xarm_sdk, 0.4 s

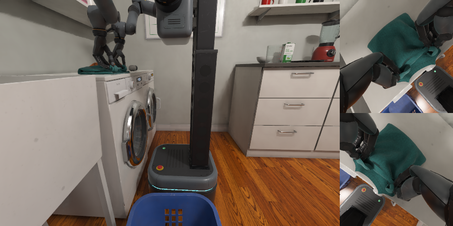R 369 -31 895, -54 5 -84, 84 7 -53, 0, tips 16 47 120, 25 58 124, 6 58 125, -13 53 121. L 379 116 898, -53 -1 -85, -83 17 53, 0, tips 18 -46 120, 25 -59 125, 6 -57 124, -13 -54 121. Base. Camera 13 885 884, 8 -95 -31, -100 -7 -2
right.set_servo_cartesian([369.2, -31.3, 894.5, -147.6, -4.8, 92.0])
right.set_gripper_position(0)
right.move_thumb(15.8, 47.3, 120.4)
right.move_index(24.5, 58.3, 124.4)
right.move_middle(5.6, 57.7, 124.9)
right.move_ring(-13.1, 53.2, 120.9)
left.set_servo_cartesian([379.0, 116.5, 898.5, 148.1, -5.4, -97.9])
left.set_gripper_position(0)
left.move_thumb(17.6, -46.1, 120.4)
left.move_index(24.6, -59.3, 124.6)
left.move_middle(5.6, -56.6, 123.8)
left.move_ring(-13.2, -53.8, 120.7)
base.move(0.0, 0.0, 0.0)

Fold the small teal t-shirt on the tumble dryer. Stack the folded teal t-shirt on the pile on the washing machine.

right.set_servo_cartesian([366.1, -31.2, 894.9, -146.8, -4.7, 91.9])
right.set_gripper_position(148)
right.move_thumb(16.7, 29.1, 123.9)
right.move_index(24.5, 61.8, 124.3)
right.move_middle(5.6, 62.0, 124.2)
right.move_ring(-14.3, 61.1, 120.9)
left.set_servo_cartesian([376.5, 116.6, 899.3, 147.4, -5.2, -97.9])
left.set_gripper_position(92)
left.move_thumb(16.6, -32.8, 123.6)
left.move_index(24.6, -60.7, 124.7)
left.move_middle(5.6, -60.8, 124.9)
left.move_ring(-13.7, -60.9, 120.7)
